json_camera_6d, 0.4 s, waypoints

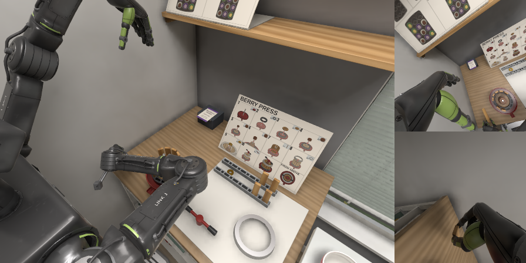R -328 135 880, 30 31 90, -83 -37 41, 13, tips 15 22 125, 16 57 126, 6 44 66, -10 42 59, -21 41 53. L -184 -268 596, -8 85 53, -50 42 -76, 96, tips 15 12 123, 21 -106 124, 4 -106 125, -13 -107 122, -28 -104 102. Base. Camera 1651, -2 -72 -69
{"right": {"position": [-0.328, 0.135, 0.880], "rotation": [-0.461, 0.875, -0.150, -0.834, -0.369, 0.410], "gripper": 0.013, "thumb": [0.015, 0.022, 0.125], "index": [0.016, 0.057, 0.126], "middle": [0.006, 0.044, 0.066], "ring": [-0.010, 0.042, 0.059], "little": [-0.021, 0.041, 0.053]}, "left": {"position": [-0.184, -0.268, 0.596], "rotation": [0.863, 0.324, -0.388, -0.499, 0.424, -0.756], "gripper": 0.096, "thumb": [0.015, 0.012, 0.123], "index": [0.021, -0.106, 0.124], "middle": [0.004, -0.106, 0.125], "ring": [-0.013, -0.107, 0.122], "little": [-0.028, -0.104, 0.102]}, "base": [0.000, 0.000, 0.000]}

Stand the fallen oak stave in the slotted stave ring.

{"right": {"position": [-0.327, 0.112, 0.875], "rotation": [-0.669, 0.702, -0.244, -0.699, -0.484, 0.526], "gripper": 0.000, "thumb": [0.016, 0.032, 0.123], "index": [0.017, 0.048, 0.124], "middle": [0.006, 0.044, 0.066], "ring": [-0.010, 0.042, 0.058], "little": [-0.021, 0.041, 0.053]}, "left": {"position": [-0.184, -0.268, 0.596], "rotation": [0.863, 0.324, -0.388, -0.499, 0.423, -0.756], "gripper": 0.096, "thumb": [0.015, 0.012, 0.123], "index": [0.021, -0.106, 0.124], "middle": [0.004, -0.106, 0.125], "ring": [-0.013, -0.107, 0.122], "little": [-0.028, -0.104, 0.102]}, "base": [0.000, 0.000, 0.000]}
